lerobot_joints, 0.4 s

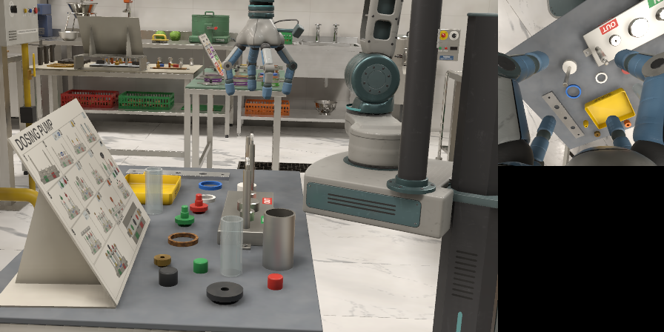R joints 59 -92 -13 117 -1 76 -11, 365 1 273, 0 0 -100, 71 71 0, 113, tips 0 -65 158, 67 0 158, 0 67 158, -67 0 158. Torso joints 593. Base. Camera -407 1343 463, 49 -84 -24, -86 -51 3
{"j1.pos": 59.0, "j2.pos": -91.6, "j3.pos": -13.0, "j4.pos": 116.9, "j5.pos": -0.8, "j6.pos": 76.3, "j7.pos": -11.4, "grip.pos": 71, "thumb_x.pos": 0.0, "thumb_y.pos": -64.9, "thumb_z.pos": 157.6, "index_x.pos": 67.4, "index_y.pos": 0.0, "index_z.pos": 157.7, "middle_x.pos": 0.0, "middle_y.pos": 67.4, "middle_z.pos": 157.7, "ring_x.pos": -67.4, "ring_y.pos": 0.0, "ring_z.pos": 157.7, "t1.pos": 592.9, "forward.pos": 0.0, "left.pos": 0.0, "turn_left.pos": 0.0}

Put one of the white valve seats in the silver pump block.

{"j1.pos": 57.0, "j2.pos": -90.3, "j3.pos": -7.9, "j4.pos": 119.3, "j5.pos": -0.4, "j6.pos": 68.5, "j7.pos": -11.1, "grip.pos": 50, "thumb_x.pos": 0.0, "thumb_y.pos": -46.2, "thumb_z.pos": 157.6, "index_x.pos": 50.3, "index_y.pos": 0.0, "index_z.pos": 157.8, "middle_x.pos": 0.0, "middle_y.pos": 50.4, "middle_z.pos": 157.8, "ring_x.pos": -50.3, "ring_y.pos": 0.0, "ring_z.pos": 157.8, "t1.pos": 592.9, "forward.pos": 0.2, "left.pos": 0.0, "turn_left.pos": 0.0}
